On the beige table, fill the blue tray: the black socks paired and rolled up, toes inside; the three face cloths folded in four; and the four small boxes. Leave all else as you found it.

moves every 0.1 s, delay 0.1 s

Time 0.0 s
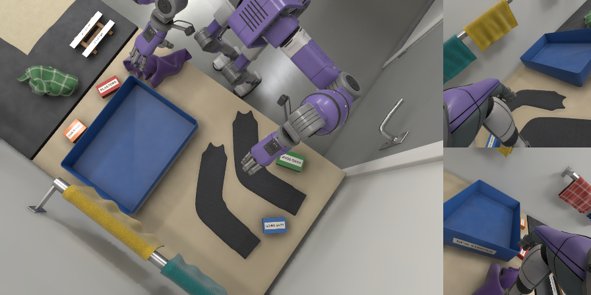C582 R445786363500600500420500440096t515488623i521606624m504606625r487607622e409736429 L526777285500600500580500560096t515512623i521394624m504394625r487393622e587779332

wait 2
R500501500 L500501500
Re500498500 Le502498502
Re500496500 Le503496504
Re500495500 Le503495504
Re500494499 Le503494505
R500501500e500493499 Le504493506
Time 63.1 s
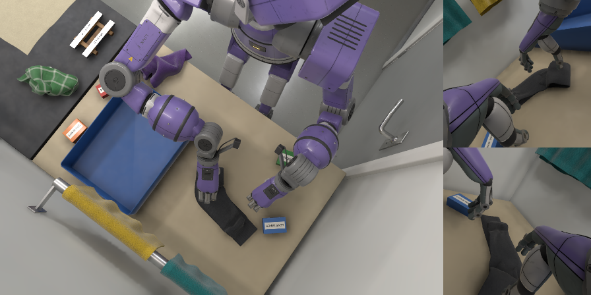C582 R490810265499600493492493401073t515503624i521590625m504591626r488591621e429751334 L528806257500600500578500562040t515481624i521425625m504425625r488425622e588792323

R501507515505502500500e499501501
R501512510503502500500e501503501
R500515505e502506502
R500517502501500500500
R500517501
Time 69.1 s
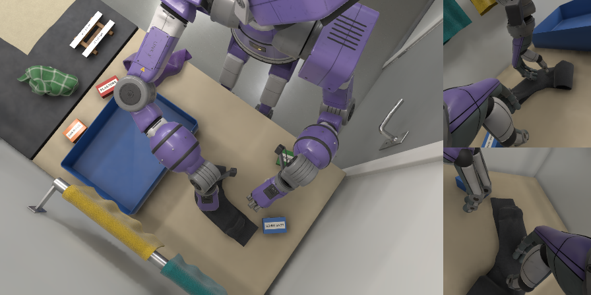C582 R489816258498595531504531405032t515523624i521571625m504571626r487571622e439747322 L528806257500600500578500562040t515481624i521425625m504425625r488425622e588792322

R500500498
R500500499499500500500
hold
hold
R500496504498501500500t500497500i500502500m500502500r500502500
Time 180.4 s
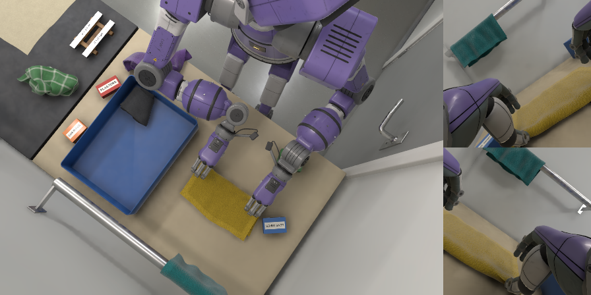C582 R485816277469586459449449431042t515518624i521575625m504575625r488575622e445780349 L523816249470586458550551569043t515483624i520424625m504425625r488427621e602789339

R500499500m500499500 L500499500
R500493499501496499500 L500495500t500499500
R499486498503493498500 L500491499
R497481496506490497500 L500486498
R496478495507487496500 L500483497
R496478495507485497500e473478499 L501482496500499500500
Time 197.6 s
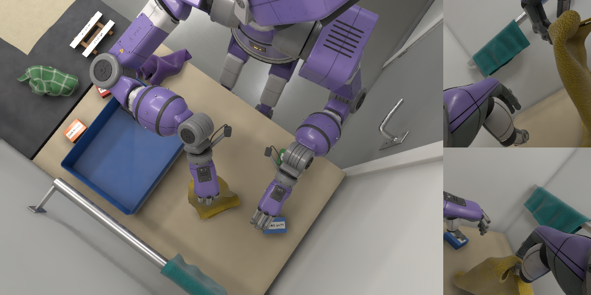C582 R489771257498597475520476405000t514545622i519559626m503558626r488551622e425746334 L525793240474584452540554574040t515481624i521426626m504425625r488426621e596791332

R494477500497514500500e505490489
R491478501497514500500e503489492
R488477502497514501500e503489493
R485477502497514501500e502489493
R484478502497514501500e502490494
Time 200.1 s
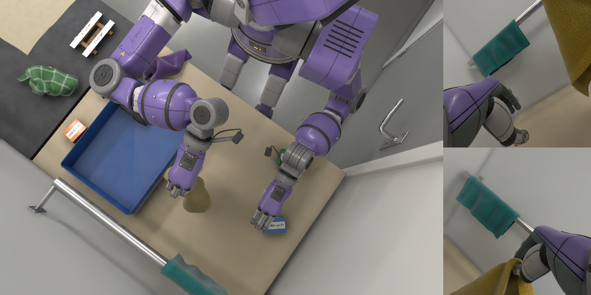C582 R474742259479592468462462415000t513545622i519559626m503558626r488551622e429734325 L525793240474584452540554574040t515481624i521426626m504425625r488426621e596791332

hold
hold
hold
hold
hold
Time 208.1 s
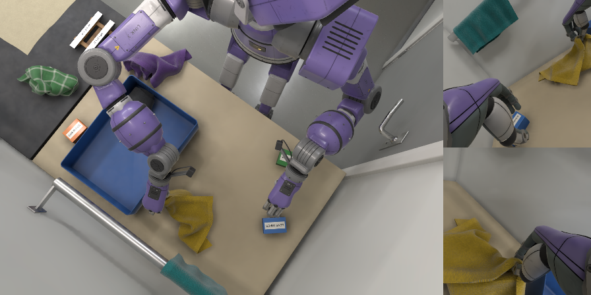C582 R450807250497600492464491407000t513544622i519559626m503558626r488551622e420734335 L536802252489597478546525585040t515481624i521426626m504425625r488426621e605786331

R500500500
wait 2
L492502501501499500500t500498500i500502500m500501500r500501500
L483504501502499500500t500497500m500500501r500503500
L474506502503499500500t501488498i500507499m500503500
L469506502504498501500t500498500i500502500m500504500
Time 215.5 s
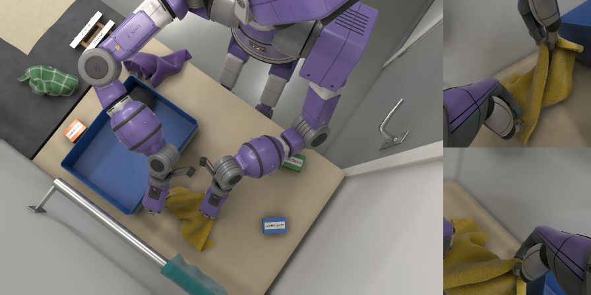C582 R450807250497600492464491407000t513544622i519559626m503558626r488551622e420735335 L486822250496600500541501591010t515464624i521440625m504438625r488438621e565788304

L502504504t500496500i500503500m500505500r500504500
L502504504t500496500i500504500r500504500
Lt500496500m500505500r500504500
Lt500496500i500504500m500505500r500504500
L501504502t500496500i500504500m500505500r500504500
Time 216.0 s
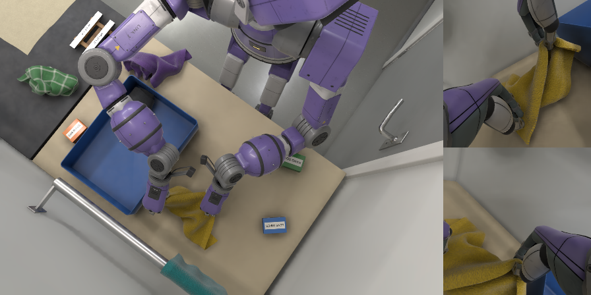C582 R450807250497600492464491407000t513544622i519559626m503558626r488551622e420735335 L487822251496600500541501591001t515460624i521444625m504443625r488445621e566789305

Lt500495500i500504500m500505500r500504500
Li500505500m500505500r500505500
Lt499495500i500505500m500506500r500505500
Li500506499m500507499
Lt500491497i499506498m500504498
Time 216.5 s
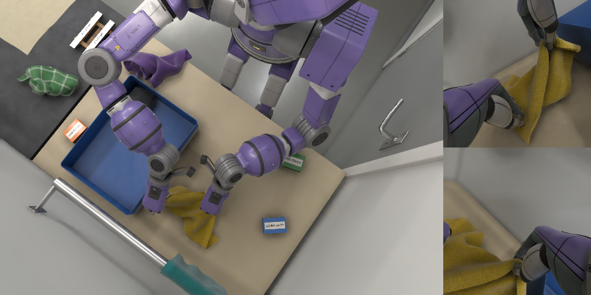C582 R450807250497600492464491407000t513544622i519559626m503558626r488551622e420735335 L487822251496600500541501591000t515458626i521448626m504448627r488452622e566789305

Lt502476491i498514495m500508496
Lt504465484i498520491m501510494
Lt506466483i498521490m501510495
hold
hold
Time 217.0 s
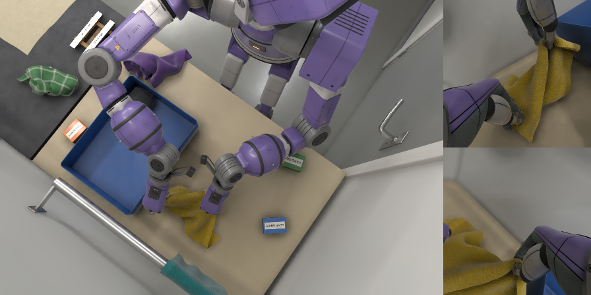C582 R450807250497600492464491407000t513544622i519559626m503558626r488551622e420735335 L487822251496600501541501591000t514453624i522449626m504451625r488453621e566789305

hold
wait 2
L500497501t505473487i496518492m501508496r500499500
L500492501500501500500t503484493i497512495m501505497
L499491502496504502500t502504499i498500499m501496500r500493500
L498492502492506504500t502505501i499500500m501499500r500498500
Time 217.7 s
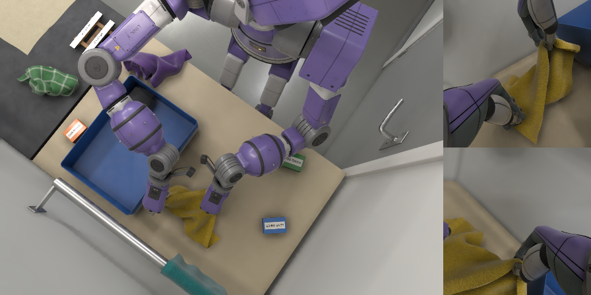C582 R450807249497600492464491407000t513544622i519559626m503558626r488551622e420735335 L487821251497600501541501591000t513452624i523450626m503452625r488452621e566789305

L498496502494505503500t502507500i500494501m500494500r500493500
L499498501t502510500i500490501m500489501r500492500
Lt502514500i500489499m500485500r500487500
L500501500t501518500i500481500m501484500r500485500
L500504500i500484499m500487500
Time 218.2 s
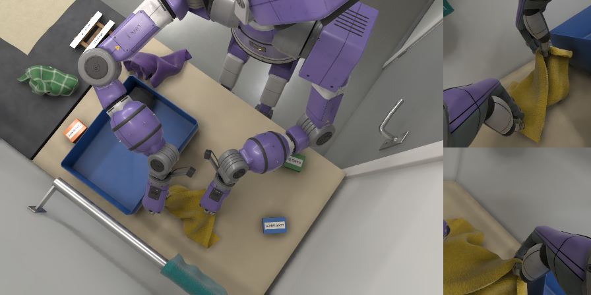C582 R450807249497600492464491407000t513544622i519559626m503558626r488551622e420735335 L486818252493600494547509588008t515465624i521444627m504440625r488441621e569789306

L500507500i500488499m500492500r500491500
L500509500
L500509500
L500507500
L500507500i500499501
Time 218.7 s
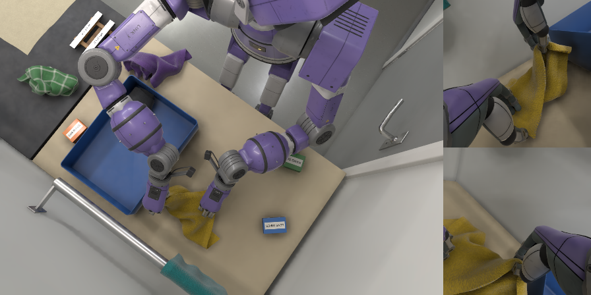C582 R450807249497600492464491407000t513544622i519559626m503558626r488551622e420735335 L486821252493600493547509588035t515478624i521429625m504428625r488428621e569789307

Li500498501
hold
hold
Li500497501
Lm501499501
L501500501i500496501
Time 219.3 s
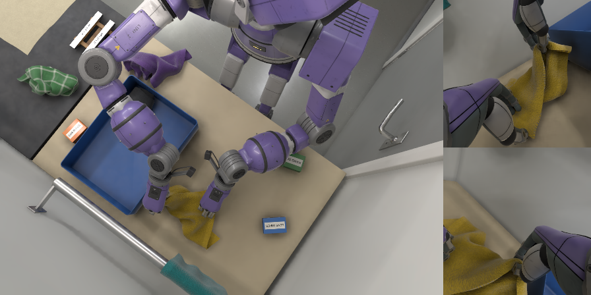C582 R450807250497600492464491407000t513544622i519559626m503558626r488551622e420735335 L486822251492599493547510588035t515479624i521429625m504428625r488428621e570789307

L500495501
L494495502502502497500i500497500e493496491
L489497503503503496500
L491502503503503497500
L496506501i500501500
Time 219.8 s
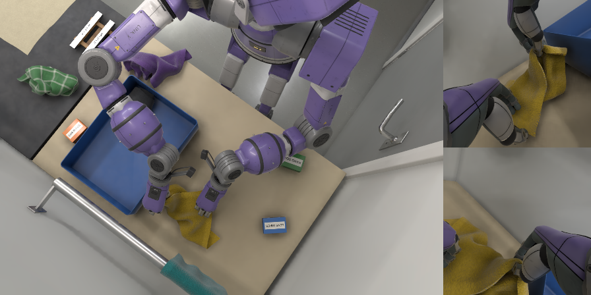C582 R450807249497600492464491407000t513544622i519559626m503558626r488551622e420735335 L483820253496600496550506587037t515479624i521426626m505427626r488427621e567788304

L500507500
L501507500i500502499m499501499
hold
L501505501
Li500502500
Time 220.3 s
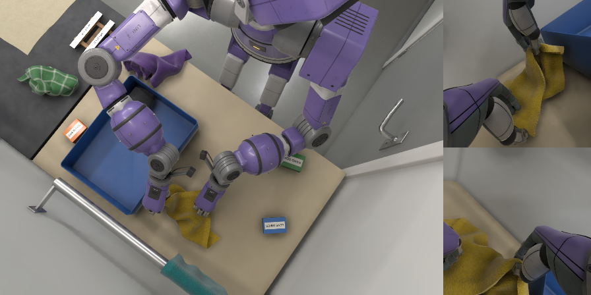C582 R450807250497600492464491407000t513544622i519559626m503558626r488551622e420735335 L483822253495600496550506586036t515479624i521427625m504428625r488428621e566788304

hold
Lt500497500m500502501r500502500
L502505502i500504501m500503501r500503500
L503505503t500495500m500504500r500505500
L503505504m500505500
L503505504t500496500i500507500m500506500r500504500
L503505504t500496500i500508499m500505500r500504500
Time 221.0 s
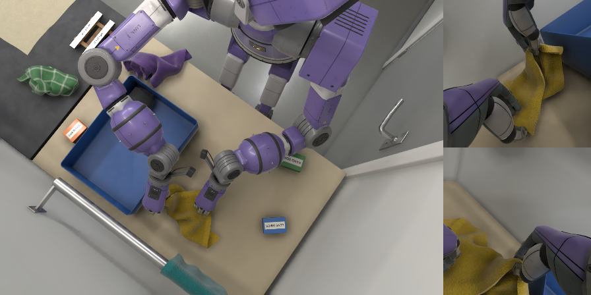C582 R450807250497600492464491407000t513544622i519559626m503558626r488551622e420735335 L483822253495600496550506586030t515474624i521427626m504431625r488432621e567789305

L503505504i500508499m500504500
L503506503t500494499m500503499r500505500
Lt501484495i500511497m500505498r500505500
Lt502476491i500516495m500507497
L502505501t502484494i500512496m500505498r500503500
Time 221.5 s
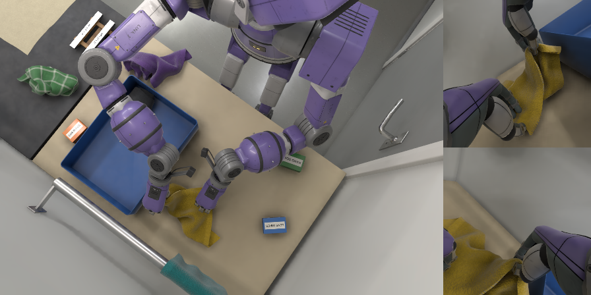C582 R450807250497600492464491407000t513544622i519559626m503558626r488551622e420735335 L484822254495600496550506586015t515466623i521434625m504437625r488438621e567789306

Lt501496499i500504499m500502500
Lt500504502i500500501r500502500
Lt500506503i500499501m500499501
Lt499507503i500498501m500500501r500502500
Lt499506502i500498501r500502500
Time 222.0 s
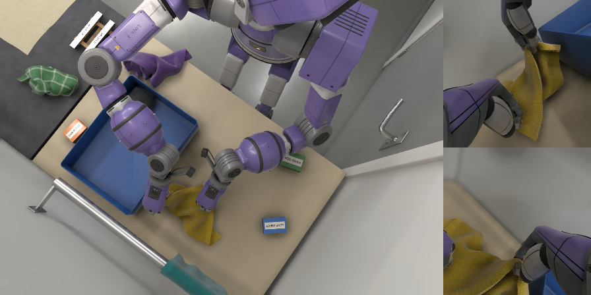C582 R450807250497600492464491407000t513544622i519559626m503558626r488551622e420735335 L484822255496600496550505586000t516457621i521443623m504441623r488442621e567789306

Lt499505502i500497502
Lt500505501m500499501
Lt500504501r500501500
L501499500t500504501i500496501m500498501r500499500
L501493500500499499500t500504501r500496500
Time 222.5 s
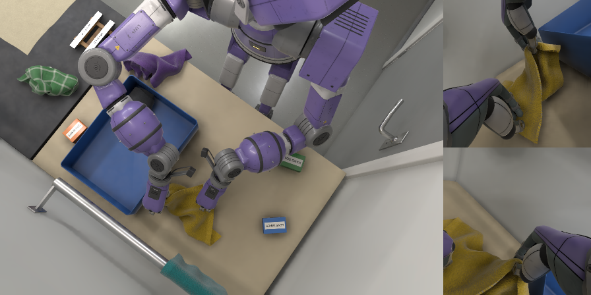C582 R450807250497600492464491407000t513544622i519559626m503558626r488551622e420735335 L484822255496600497550505586007t515464623i521443624m504441624r488444621e567789306

L501487502499494500500t500510501i500490501m500492501r500488500
L500483505498488501500t500515501i500486501m500486501r500483500
L499483508497484502500i500488500m500487500e490502505
L499487508496484502500r500492500e492500500
L499492504497489501500e494499499
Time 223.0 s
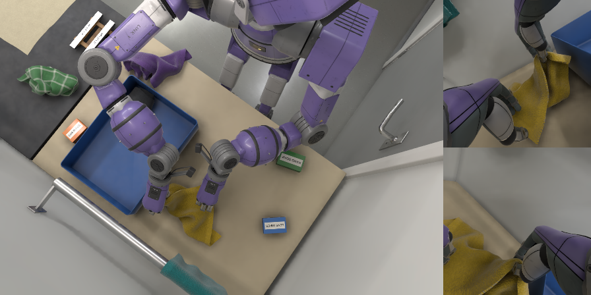C582 R450807250497600492464491407000t513544622i519559626m503558626r488551622e420735335 L484815257495600492534509594037t515479625i521427625m504427625r488427621e564790307

Le497499499
hold
hold
hold
L498501499501503499500t500501500i500499500m500499500r500499500
L496502498501506499500t500507500i500493500m500494500r500493500
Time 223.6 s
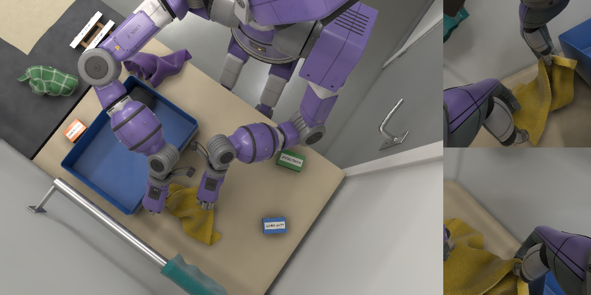C582 R450807249497600492464491407000t513544622i519559626m503558626r488551622e420735335 L484813257495599490527511596040t515480625i521426625m504425625r488426621e563789307

L497502499501505500500t500510500i500490500m500490500r500490500
L499502500501503500500m500492500
L496502499502506499500
L493503496503510499500
L493505496503512499500
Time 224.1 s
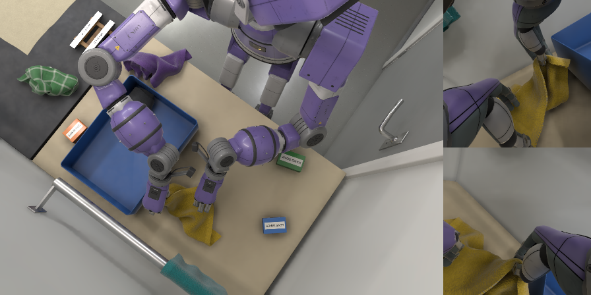C582 R450807249497600492464491407000t513544622i519559626m503558626r488551622e420735335 L482814257496600492535509593058t515489625i521417625m504416625r488416621e563788305

L494507496503511499500
L496509498502506499500
L498510499
L500511501
L500511501
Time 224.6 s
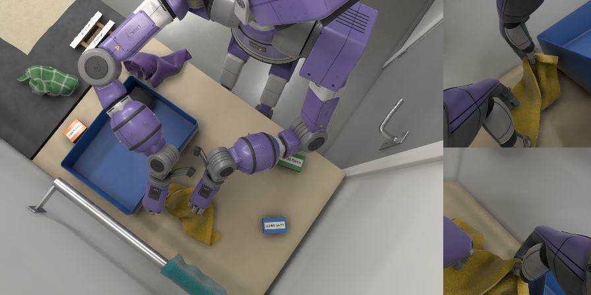C582 R450807249497600492464491407000t513544622i519559626m503558626r488551622e420735335 L479818255497600498550503587059t515490625i521416625m504416625r488416621e563787302

L500509500
L500507500
hold
hold
Li501499501m500499501
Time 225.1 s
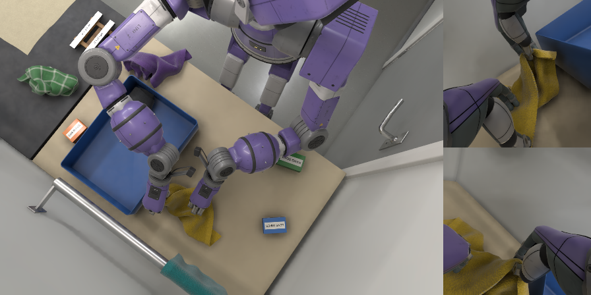C582 R450807250497600492464491407000t513544622i519559626m503558626r488551622e420735335 L479821255496600497550505587059t515490625i521417625m504416625r488415621e564787303

hold
L501504501501501500500m501498501
L501504501499501502500i500498500
L501504501498500503500
L500503501498500502500
Lt500498500i500501500m500502501r500503500
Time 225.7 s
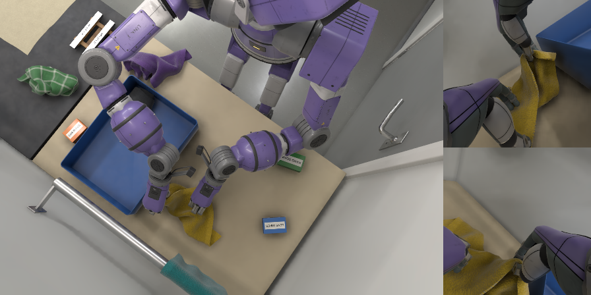C582 R450807250497600492464491407000t513544622i519559626m503558626r488551622e420735335 L479821255493600494550509586060t515491625i521416626m504416625r488415621e566788304

Lt500495500i500502500m500502500r500505500
L499503499t501483498i500509499m500505499r500505500
L499503498500500500500t502472495i500516498m500509498r500505500
L499503498t502469492i499519497m500511498r500505500
L500503499500500500500t502477493i499518497m500512499r500508500
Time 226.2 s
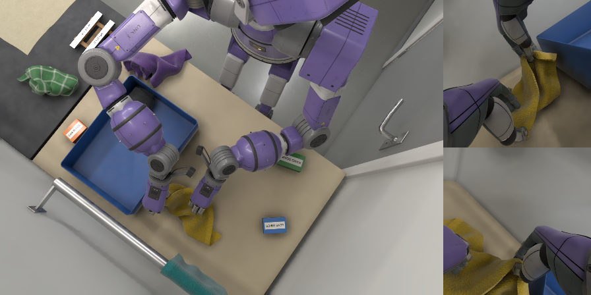C582 R450807249497600492464491407000t513544622i519559626m503558626r488551622e420735335 L479821255492599492550511586031t516470622i521425625m504423624r488421621e566788304

L499502499499500501500t501489497m500509499r500509500
L499502499t500500501i500507499m500506500r500509500
L500503499499500500500t499504503i500505500m500504501r500508500
L500503498499500501500t499505503i500503500r500506500
L500503498499500501500t499506503i500501501r500505500
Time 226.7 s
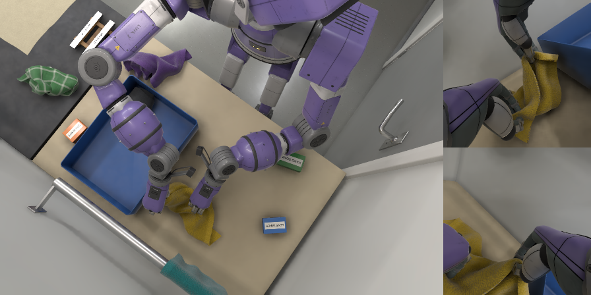C582 R450807250497600492464491407000t513544622i519559626m503558626r488551622e420735335 L478821254490599490550514586010t517460620i520436624m504434624r488433622e566788304

L500503499t499506503r500504500
Lt499506502i500499501m500500501r500504500
hold
Lt500503501m500500501r500503500
Lt500503501
hold
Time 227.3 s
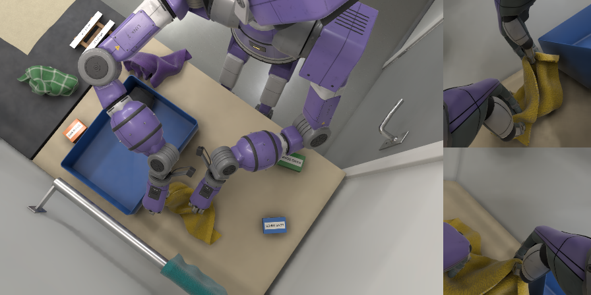C582 R450807250497600492464491407000t513544622i519559626m503558626r488551622e420735335 L478821253489599489550515585016t515468623i520437624m504436624r487438622e566788305

L500503500499500500500t500502501i501498501m500499501r500500499
L499503499498500501500i501499501m500500501r500498499
L499503498497499501500t500497500r500501499
L500503498497499502500t501489497i500504499m500502500r500502500
L499503498497500502500t502479493i499509497m500505498r500503500
L499503498498500501500t503472488i499515495m500508497r500503500
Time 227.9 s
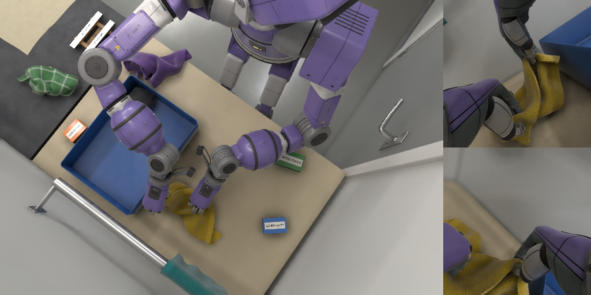C582 R450807250497600492464491407000t513544622i519559626m503558626r488551622e420735335 L477821252488598485549519585016t515468624i521437625m504437625r487438621e567789306

L499503498
L499503498
L499502497t502477490i500514495r500502500
L499503497i499515494m500508497
L500503498t502476489
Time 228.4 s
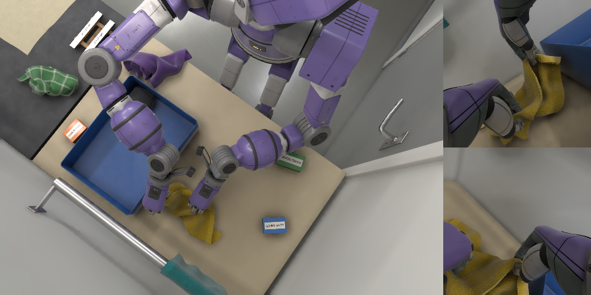C582 R450807250497600492464491407000t513544622i519559626m503558626r488551622e420735335 L476821251486597482549522584007t516461622i521439624m504439624r487441621e566789306

Lr500502500
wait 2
L501501499i500516494
L501499499t503476489
L502496499m501508497
L502494498e503498495
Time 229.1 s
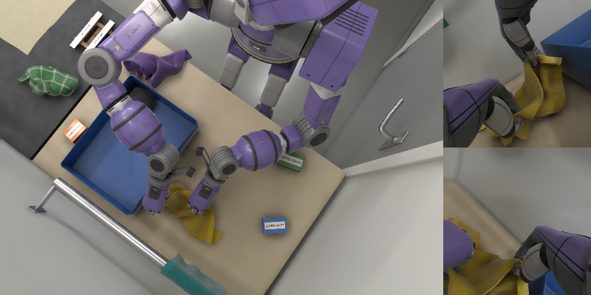C582 R450807250497600492464491407000t513544622i519559626m503558626r488551622e420735335 L476821251486597483549522584006t516460622i520439624m503439624r487442622e566789305

L502492498
L502489499i500517494m501508497r500501500
L502486499
L501485499r500501500
L501490499t503475489m500509497
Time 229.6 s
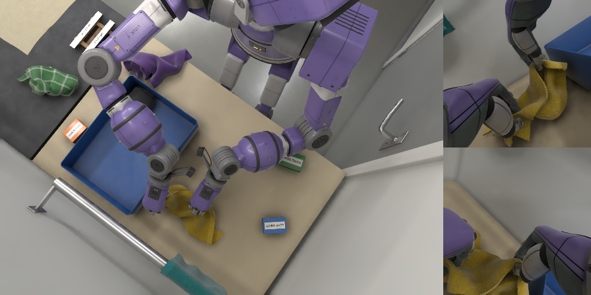C582 R450807249497600492464491407000t513544622i519559626m503558626r488551622e420735335 L477816250486597483549522584006t516460622i520439625m504440624r487443622e567788303

Lr500501500
hold
Lt503475488i500518493r500502500
Lm501509496
L500499500
R501495501499500499500 L502494497500501501500
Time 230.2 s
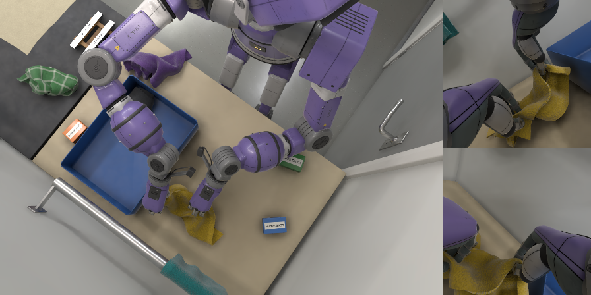C582 R450807249497600492464491407000t513544622i519559626m503558626r488551622e420735335 L478813250486598483549522585005t516460623i521439625m504440625r487445622e567787302

R502488503497501498500 L505488492501502502500
R503481504496502498500 L508481488501504504500
R504476505495502497500e492490508 L511476485501504505500
R505473505494502497500 L511473485501504505500
R506474505494502498500 L510472486501504504500
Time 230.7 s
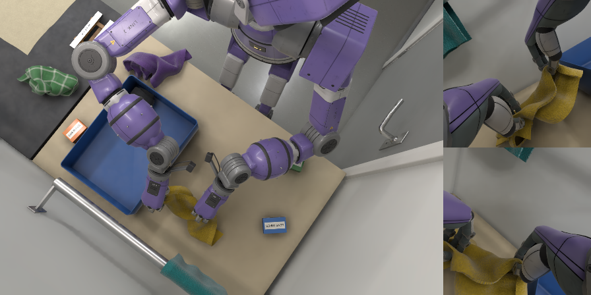C582 R451798251500599484461486409000t513545622i519559626m503558626r488551622e417732338 L481804244479597485552524582005t517460623i521439625m504440625r487445622e571785298

R506474504495502498500 L509472489500504504500
R506472504495503499500 L509469490499503504500e511488486
R507473504495503500500 L508469493499501503500e509489487
R508473503495504500500 L507469495498501502500t502475488
R508473503495504500500e500489498 L507468496498501503500
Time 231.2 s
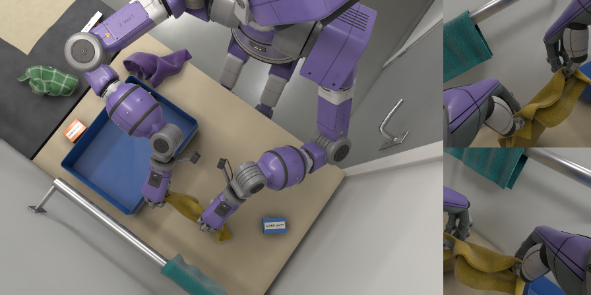C582 R455783253501597474456477413000t513545622i519559626m503558626r488551622e414728341 L486788239472595485554528579005t517460623i521439625m504440625r487445622e577779291

R508473503495503500500e500488498 L507468496498501503500
R508473503495503500500e501490498 L507468495497501502500
R508473503495504500500e501491497 L506468495497501502500
R508472502495504500500 L506468496497501503500i499519493m500510496
R508474503496503500500 L507469496498501503500
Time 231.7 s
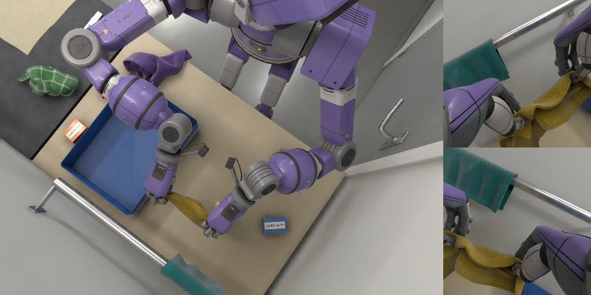C582 R459768254499594465450469419000t513545622i519559626m503558626r488551622e414723340 L489770237467593481554535576005t517459623i521439625m504440625r487445622e579773286

R508472503495503500500 L507468496498501503500t502475488
R508473503495504500500 L507468496497501503500r500501499
R506479502497503500500e503490495 L505475496
R504485501498502500500e502491497 L504483497499500501500
R502493501e502495498 L502491498
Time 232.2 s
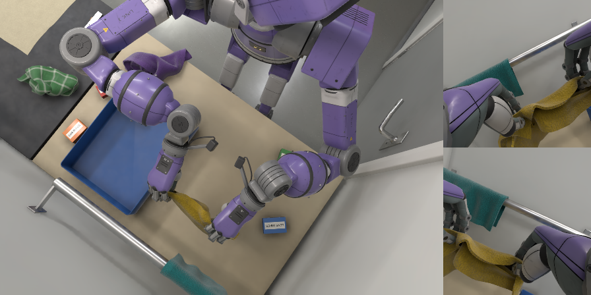C582 R463754255497591458446463424000t513545622i519559626m503558626r488551622e416718338 L492755235463590478554540574005t517459623i522439626m504440625r487446621e580768281

hold
R499500500 L500500500t502474488
hold
hold
Li498520492m501511495r500501500
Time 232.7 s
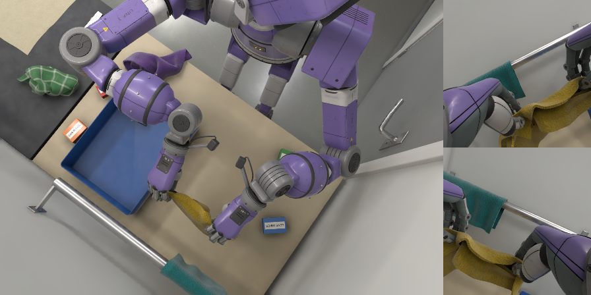C582 R463753255497591458445463425000t513545622i519559626m503558626r488551622e416717338 L492753234463590478554540574005t517459623i522438626m504440626r487446621e580767280

hold
Lt502474487
hold
Lt502474487
hold
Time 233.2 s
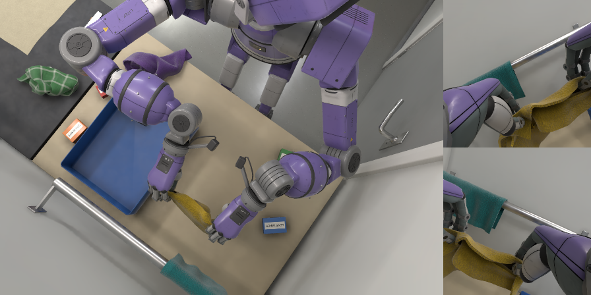C582 R463753255497591458445463425000t513545622i519559626m503558626r488551622e416717338 L492753234463590478554540574005t517459623i520438626m504441626r487446621e580767280

hold
hold
hold
hold
hold
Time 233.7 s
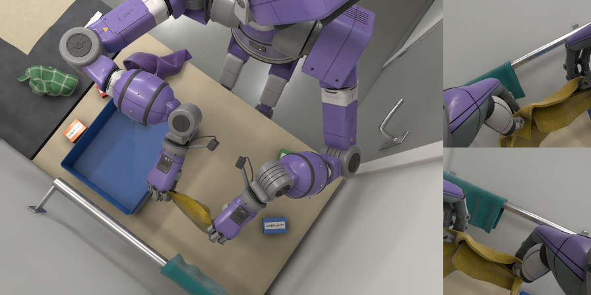C582 R463753255497591458445463425000t513545622i519559626m503558626r488551622e416717338 L492753234463590478554540574005t517459623i520438626m504441626r487446621e580767280

hold
hold
hold
hold
hold
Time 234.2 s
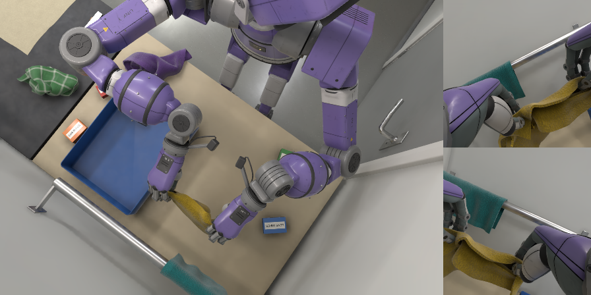C582 R463753255497591458445463425000t513545622i519559626m503558626r488551622e416717338 L492753234463590478554540574005t517459623i520438626m504441626r487446621e580767280

hold
hold
hold
hold
hold
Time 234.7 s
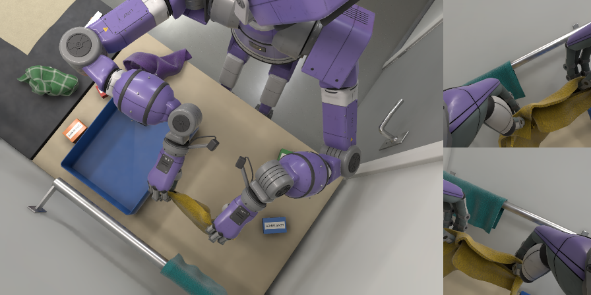C582 R463753255497591458445463425000t513545622i519559626m503558626r488551622e416717338 L492753234463590478554540574005t517459623i520438626m504441626r487446621e580767280

hold
hold
hold
hold
hold
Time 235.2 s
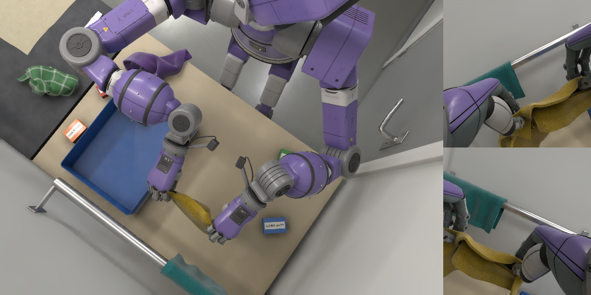C582 R463753255497591458445463425000t513545622i519559626m503558626r488551622e416717338 L492753234463590478554540574005t517459623i520438626m504441626r487446621e580767280

hold
Lt502475488i500520493m500510496
Lt501484493i501514495m500507497r500498500
Lt499499499i501506498m500502499r500494500
Lt498507501i501501499m500499499r500493500
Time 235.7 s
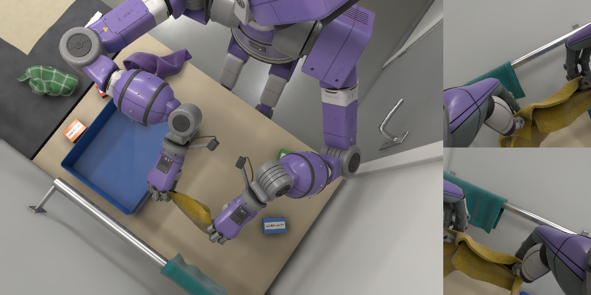C582 R463753255497591458445463425000t513545622i519559626m503558626r488551622e416717338 L492753234463590478554540574005t517460623i521439626m504440626r487445621e580767280

Lt498507501
Lt498505501
Lt498503500
Lt499501500
R501500500499500500500 Lt500499500
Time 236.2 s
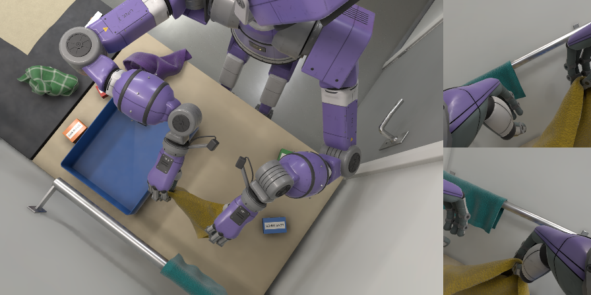C582 R463753255497591458445463425000t513545622i519559626m503558626r488551622e416717338 L492753234463590478553540574014t515468625i521439625m504440625r487439621e580767280

hold
hold
hold
hold
hold
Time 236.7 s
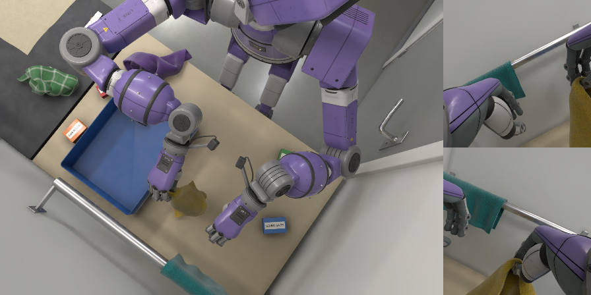C582 R463753255497590457445462425000t513545622i519559626m503558626r488551622e416717338 L492753234463590478554540574013t515467625i521439625m504440625r487439621e580767280

hold
hold
hold
hold
hold
